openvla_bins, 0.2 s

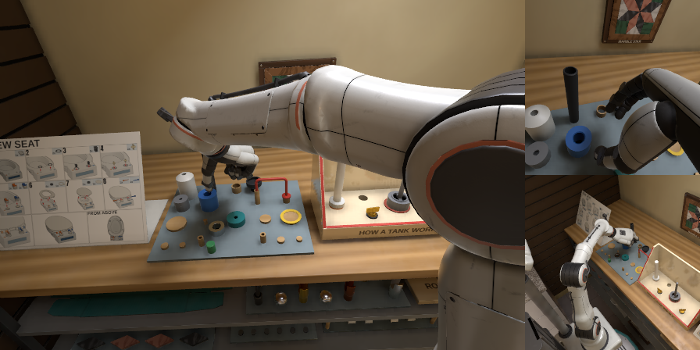R -117 9 740, -26 67 70, 60 -45 66, 64, tips 21 24 177, 34 110 179, 9 109 178, -14 57 93, -30 56 85. Base. Camera 531, -5 -84 -54

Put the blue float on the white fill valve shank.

103 137 147 128 127 128 121 128 128 128 128 128 128 128 128 128 128 128 128 128 128 128 128 128 128
